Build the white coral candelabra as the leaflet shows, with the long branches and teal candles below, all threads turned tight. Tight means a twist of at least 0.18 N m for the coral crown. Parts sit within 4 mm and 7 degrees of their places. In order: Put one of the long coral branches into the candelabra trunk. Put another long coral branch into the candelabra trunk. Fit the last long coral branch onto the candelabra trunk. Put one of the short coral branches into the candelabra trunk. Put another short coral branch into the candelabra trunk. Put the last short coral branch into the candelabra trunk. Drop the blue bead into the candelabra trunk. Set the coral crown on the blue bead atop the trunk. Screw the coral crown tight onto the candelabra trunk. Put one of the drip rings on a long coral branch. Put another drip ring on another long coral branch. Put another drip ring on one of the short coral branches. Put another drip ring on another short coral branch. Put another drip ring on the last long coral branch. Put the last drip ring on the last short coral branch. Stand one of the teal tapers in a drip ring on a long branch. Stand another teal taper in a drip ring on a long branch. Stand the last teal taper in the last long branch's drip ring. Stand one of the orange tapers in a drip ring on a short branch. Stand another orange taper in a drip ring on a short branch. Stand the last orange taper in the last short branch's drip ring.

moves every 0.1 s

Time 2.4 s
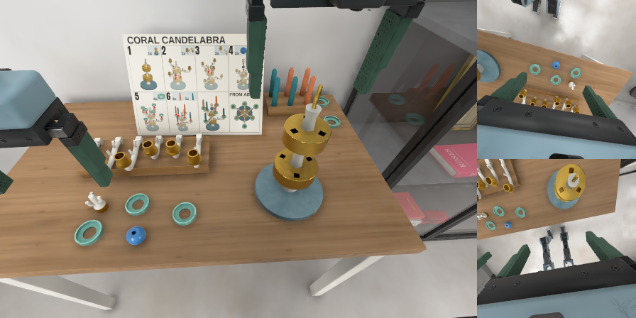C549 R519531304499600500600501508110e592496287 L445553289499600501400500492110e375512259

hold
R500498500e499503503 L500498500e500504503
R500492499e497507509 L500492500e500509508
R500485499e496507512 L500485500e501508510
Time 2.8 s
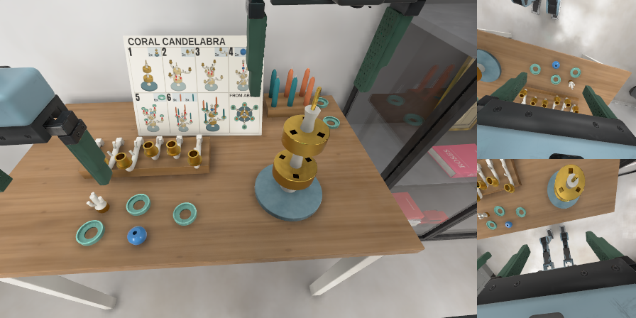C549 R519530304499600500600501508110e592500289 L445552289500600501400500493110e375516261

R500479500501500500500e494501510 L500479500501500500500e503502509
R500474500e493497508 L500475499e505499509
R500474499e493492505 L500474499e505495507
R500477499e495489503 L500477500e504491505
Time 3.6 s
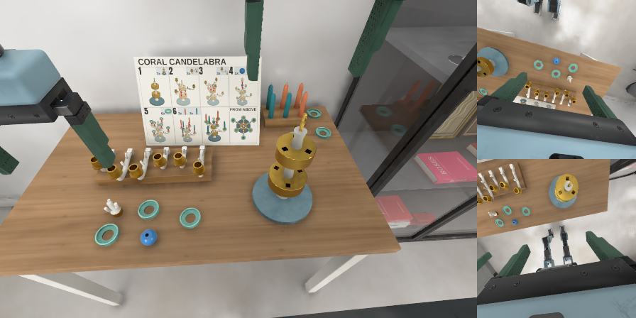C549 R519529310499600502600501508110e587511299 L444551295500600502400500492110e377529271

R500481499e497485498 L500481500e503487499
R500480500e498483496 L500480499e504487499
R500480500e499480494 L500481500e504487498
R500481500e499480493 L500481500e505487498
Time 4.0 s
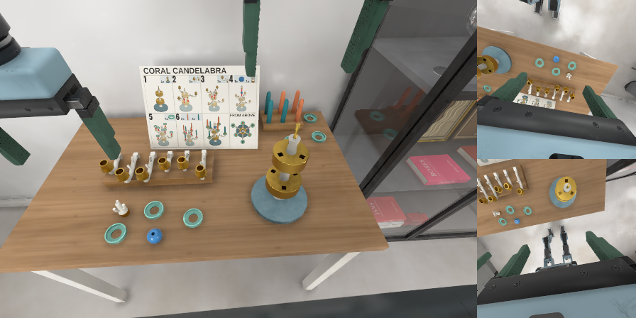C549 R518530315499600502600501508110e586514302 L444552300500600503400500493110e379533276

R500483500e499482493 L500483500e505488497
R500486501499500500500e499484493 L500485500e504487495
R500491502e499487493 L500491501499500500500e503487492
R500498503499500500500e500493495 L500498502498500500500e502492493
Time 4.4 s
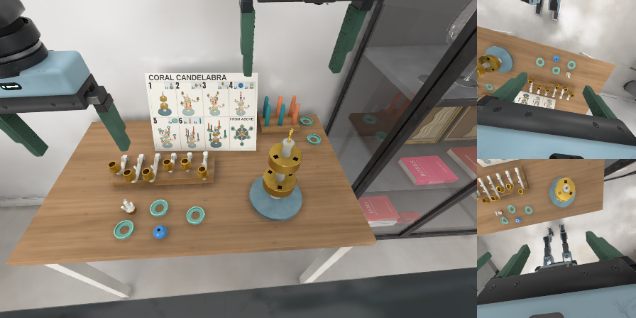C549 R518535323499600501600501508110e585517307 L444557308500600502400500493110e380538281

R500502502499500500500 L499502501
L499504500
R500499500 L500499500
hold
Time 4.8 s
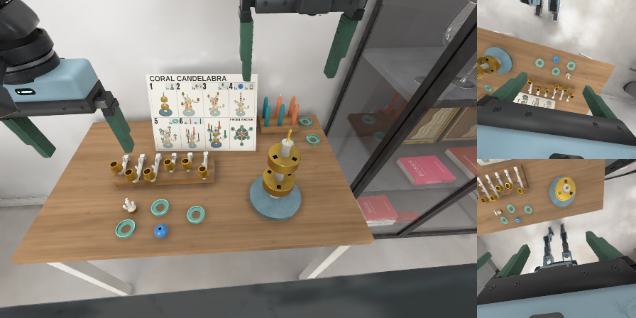C549 R518537324499600500600501508110e585518307 L443559309500600500400500493110e380538280

L500498500500500500460
R506499500500502500500e507496497 L499501502500495500460e498496498
R515501503500504500500e517492492 L497505504500489500460e495492495
R529503505500508499500e529488486 L495509507501481500460e492487490
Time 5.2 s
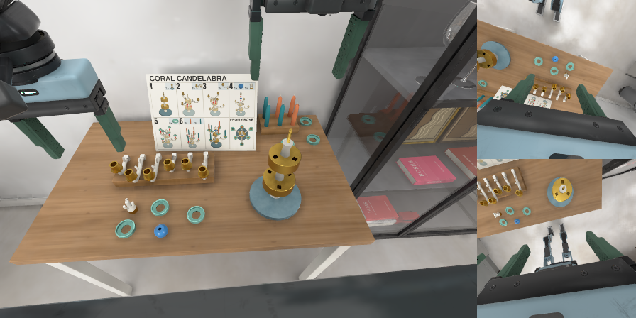C549 R522537325499600500600501504110e588516305 L443560310500600500402500482075e379536279

R540504505500511499500e538485479 L494512510501473500462e492481488
R547505506500513500500e542484473 L492515512501467500500e492479487
R550507507500513500500e541485470 L491518513500465500500e495486491
R544506507500512500500e533488474 L491518514500463500500
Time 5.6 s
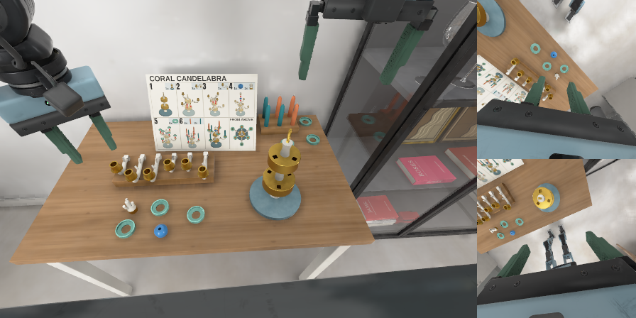C549 R542540328500600500599500485110e605510295 L439567315499600501422500438044e375530275

R534504506500510500500e524493480 L490518514501463500500
R524503504500507499500e516497487 L490519513501463500500
R517501503501505499500e510500491 L490518513501463499500
R511502502e506502496 L490519514500463499500
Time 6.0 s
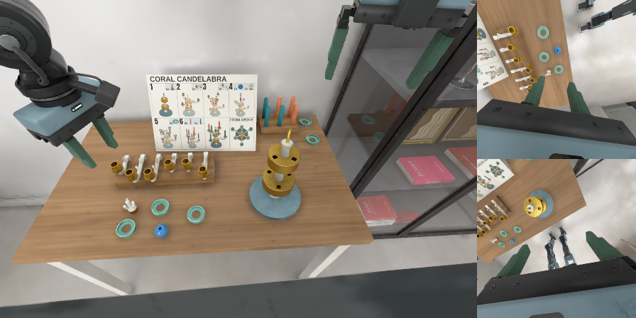C549 R552542330500600500597500475110e613508288 L435576321500600501467501406044e374532274

R504501501500501500500e503501498 L490519514500463500500
L491516514501463500500
L491517514501463500500
L491520513500463500500
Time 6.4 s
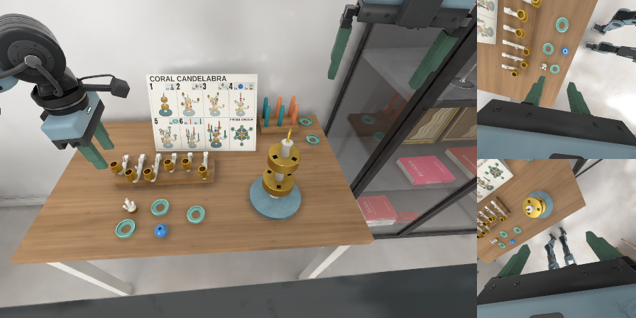C549 R552542330500600500597500475110e614509288 L431583328500600501521501402044e374535275

R500499500 L491519514501463500500
L491519514501462500500
L490518514501462500500
L490518513501463500500
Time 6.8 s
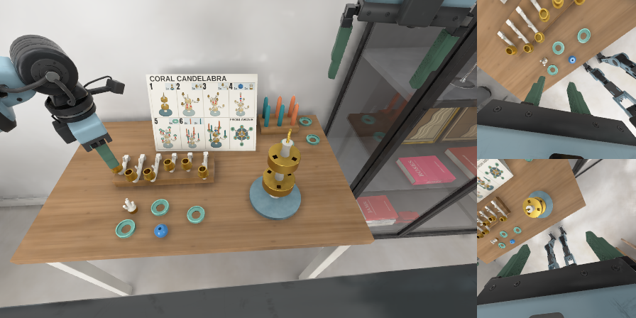C549 R552541330500600500597500475110e613508287 L427592334499600502570502429044e375539276

L491518514501463499500
L491519514501463499500
L490519514500463500500
L490518513500463500500
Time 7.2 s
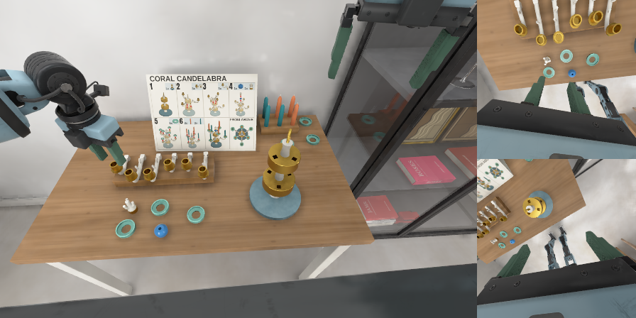C549 R552541330500600500597500475110e614508288 L423600340499600502597501476044e376543277

L491518514501463500500
L491519514501463499500
L491519514501463499500
L490518514501463500500
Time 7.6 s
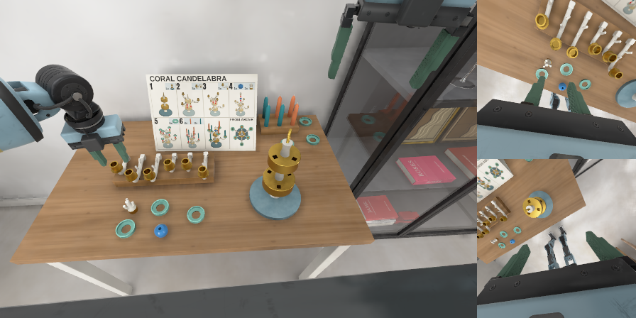C549 R552541330500600500597500475110e614508288 L419608346500600502595500531044e378547279

L491518514501463500500
L491519513501463499500
L490519514501462499500e506506506
L490518514501463499500
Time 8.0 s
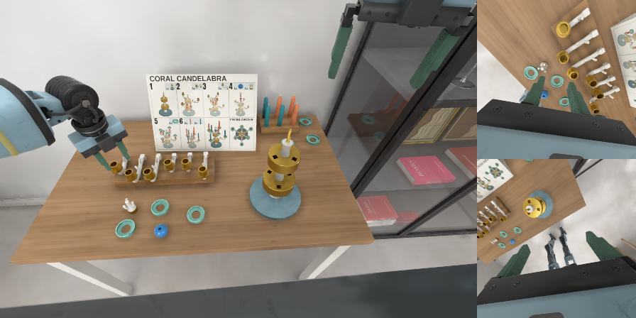C549 R552541329500600500597500475110e614508287 L415616352500600503564498577044e380550281

L491517514501463499500
L491518513501463499500
L491518513501464499500
L492519511500469500500
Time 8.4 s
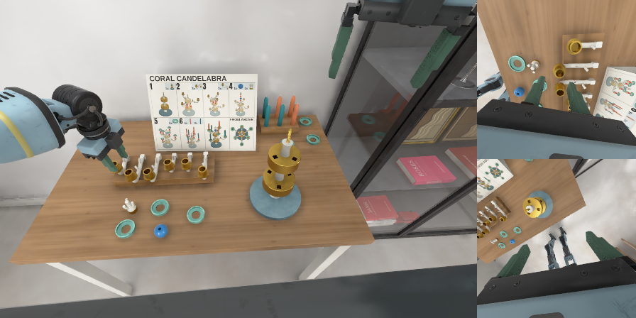C549 R552541329500600501597500475110e614508287 L412623357500600503516497599044e384554284

L494519510500475500500
L496518506500484500500
L497516503501492500500
L499511501501497500500
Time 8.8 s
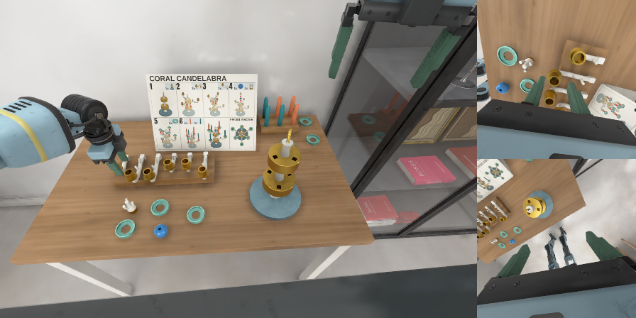C549 R552541329500600500597500475110e613508287 L410631360499600503495497600044e387558286

hold
hold
L500500500
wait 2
L504506499
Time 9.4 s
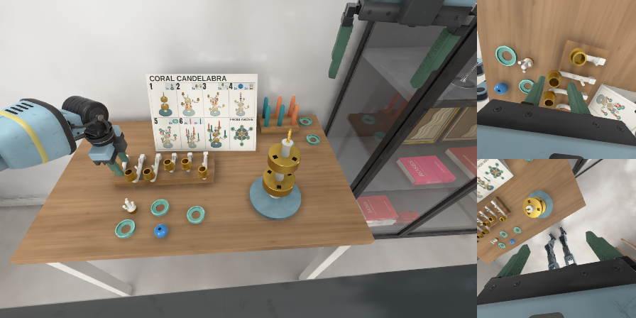C549 R552541329500600500597500475110e614508287 L410631360499600504495496600044e388559286

L507512499499500499500
L507518499
L504519500
L502517500
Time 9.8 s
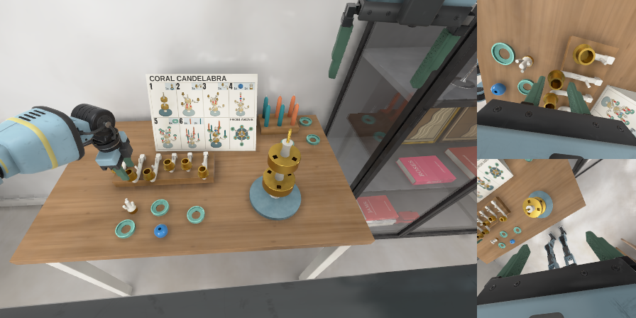C549 R552541329500600500597500475110e613508287 L412638359500600503495497600044e390562286

L501512500
L499506500
hold
hold
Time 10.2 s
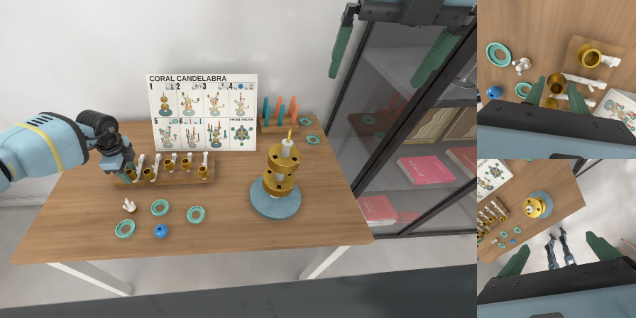C549 R552541329500600501597500475110e614508287 L413641359500600503495497600044e391564287

hold
L500500500500500500460
L500500500500500500460
L500500500500500500460
hold
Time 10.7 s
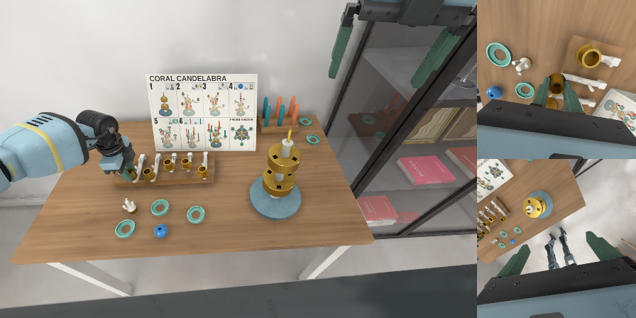C549 R552541329500600500597500475110e614508287 L413641359500600503495497600027e391564287

hold
hold
L500495500
L500487500
L500478500
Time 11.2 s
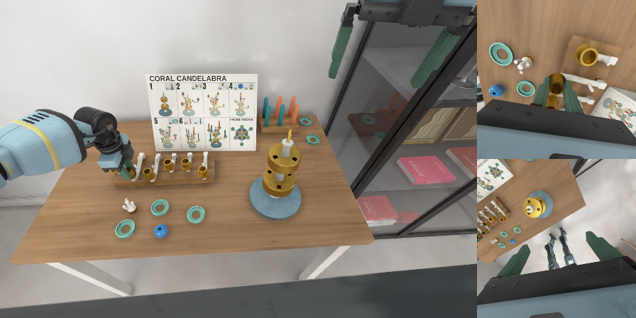C549 R552541329500600500597500475110e614508287 L413638359500600503495497600026e390563286

L501473500
L504467499500507500500
L509462499500518500500
L513463499500527501500
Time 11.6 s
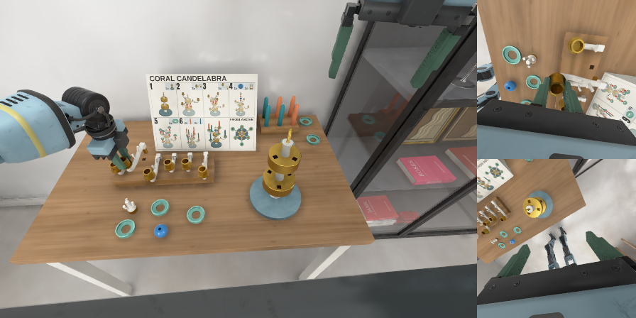C549 R552541329500600500597500475110e614508287 L415623359500600503513497599026e387556286

L517471500499533501500e503483505
L518477500499535500500
L518480500499536500500
L518482500499535501500
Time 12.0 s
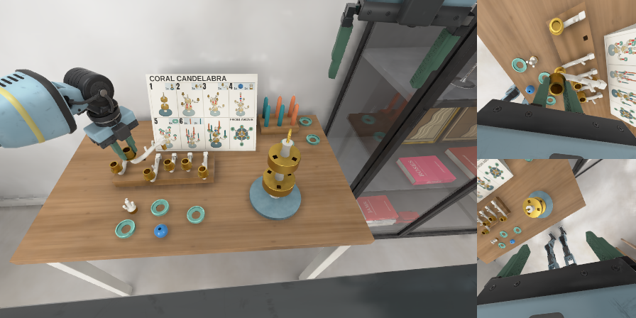C549 R552541329500600500597500475110e614508287 L422614358500600501560499580026e389551288

L518482500499534501500
L515484500500530500500
L512487500500525499500
L508490500499518500500
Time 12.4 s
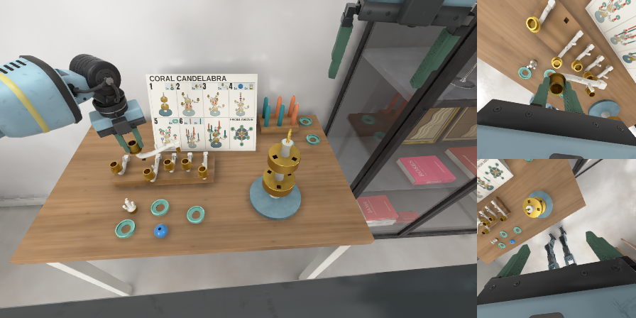C549 R552541329500600500597500475110e613508287 L428607358500600501588500548026e391548290

L506493500500513500500
L506494500500510500500
L505495500500509500500
L504496500500507500500
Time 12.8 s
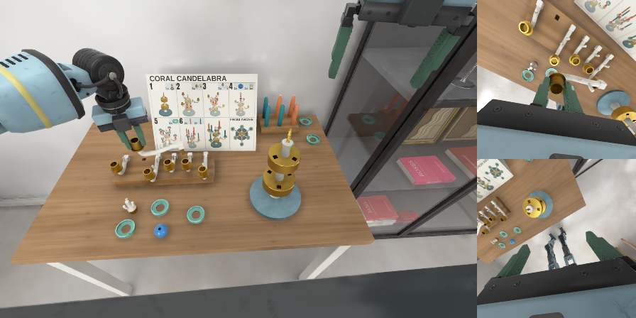C549 R552541329500600500597500475110e614508287 L431605358500600500594500534026e392547291

hold
hold
hold
B501499499
B503495495
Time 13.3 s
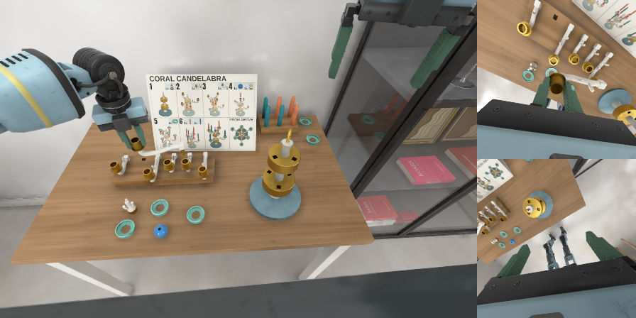C549 R552541329500600501597500475110e614508288 L431605358500600500594500533026e392547291

B506489490
B510482485
B513477481
B515472477
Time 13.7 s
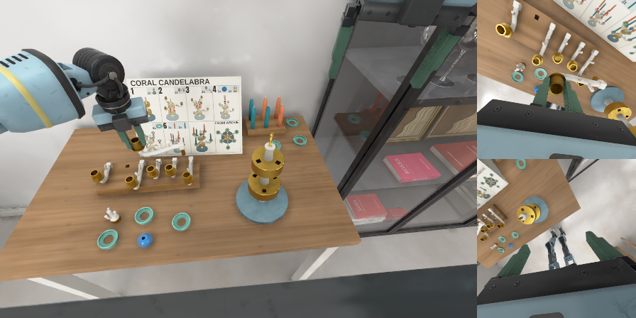C549 R552541329500600501597500475110e612508287 L431605358500600500594500533026e390547289

B517469473
B519466470
B520464469
B520463469
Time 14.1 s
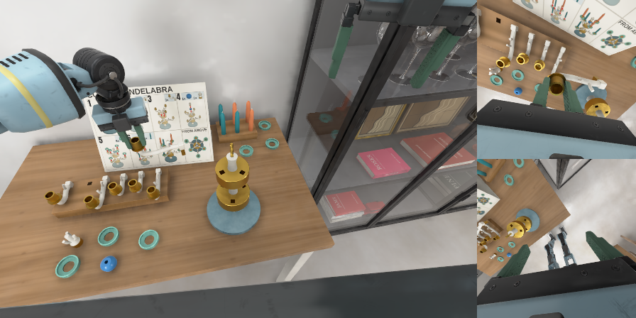C549 R552541329500600501597500475110e611508287 L431605358500600500594500533026e390546288

B520463469
B519465469
R500500499 B518468471
B516470474
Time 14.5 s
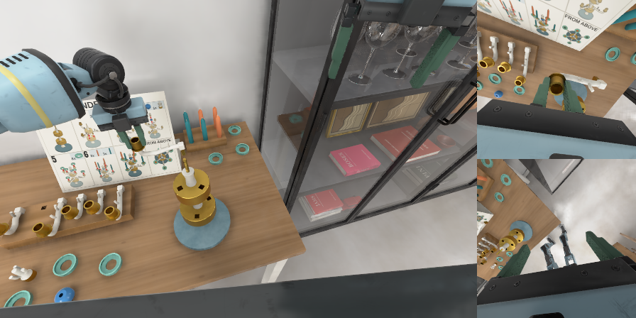C549 R552541329500600500597500475110e611508287 L431605358500600500594500533026e390546289

B514474479
B511480483
B508486487
L498499499500500499500 B505491491
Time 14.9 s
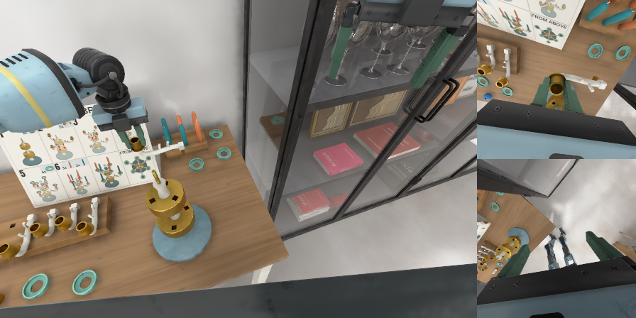C549 R552541329500600500597500475110e612508287 L431605358499600500594500533026e391546290

hold
hold
L499500499
hold
